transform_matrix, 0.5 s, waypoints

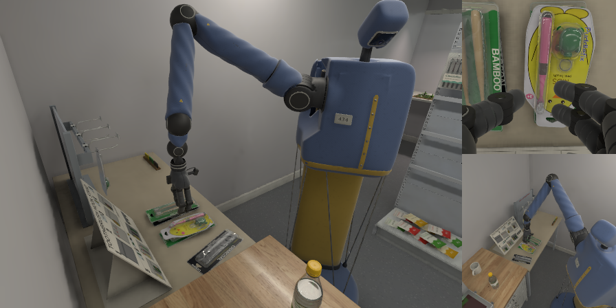R 461 -662 928, 2 -1 -100, 68 73 1, 32, tips 0 -28 177, 15 27 178, -15 27 178. Base. Camera 1246 -245 1582, -87 -23 -43, -26 96 2
matrix: -0.731 0.682 0.016 0.461 0.682 0.731 -0.007 -0.662 -0.017 0.005 -1.000 0.928; gripper: 0.032; thumb: 0.000 -0.028 0.177; index: 0.015 0.027 0.178; middle: -0.015 0.027 0.178
base: 0.000 0.000 0.000

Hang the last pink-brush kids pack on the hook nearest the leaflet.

matrix: -0.728 0.685 0.003 0.472 0.685 0.728 0.003 -0.666 0.000 0.004 -1.000 0.864; gripper: 0.031; thumb: 0.000 -0.027 0.176; middle: -0.015 0.026 0.178
